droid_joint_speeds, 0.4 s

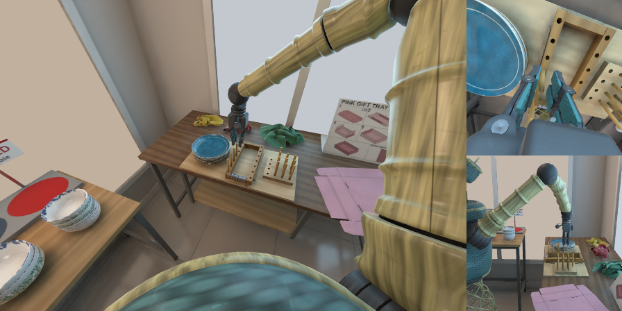R joints 138 22 29 105 -46 -52 73, 732 -154 136, 0 0 -100, -52 -86 0, 22. Torso joints 556. Base. Head -11 43. Camera 133 -16 609, 72 -14 -68, -19 -98 0

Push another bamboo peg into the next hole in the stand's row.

[0.18, 0.25, -0.11, 0.12, -0.07, -0.10, -0.12, 0.81, 0.003, 0.000, 0.000, 0.000, 0.00, 0.00]
